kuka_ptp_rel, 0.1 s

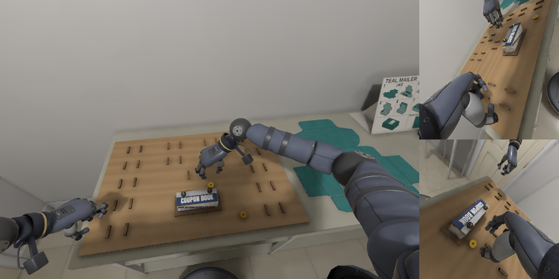R joints 57 35 -73 91 93 -64 -55, 479 -63 973, 0 0 -100, -17 99 0, 40, tips 15 19 124, 24 74 125, 7 74 125, -10 41 66, -22 39 59. L joints 68 96 -106 130 65 -23 0, 340 319 986, 0 0 -100, -77 64 0, 18, tips 17 -24 106, 17 -70 108, 6 -44 74, -10 -41 66, -21 -39 60. Torso joints 839. Base. Camera 129 -10 1550, 67 -9 -73, -13 -99 0

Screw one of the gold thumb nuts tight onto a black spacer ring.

R: GRIP(39.7)
L: GRIP(18.1)
